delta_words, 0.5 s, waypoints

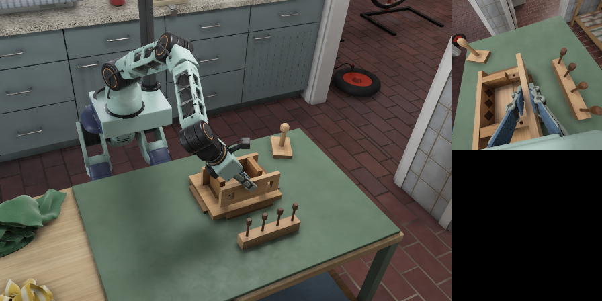R 124 898 958, 55 79 27, 44 1 -90, 13. Base. Camera 1017, 4 63 78, 100 -6 0

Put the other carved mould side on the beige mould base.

R left 1 down 11 away 2 close 7 B500500500
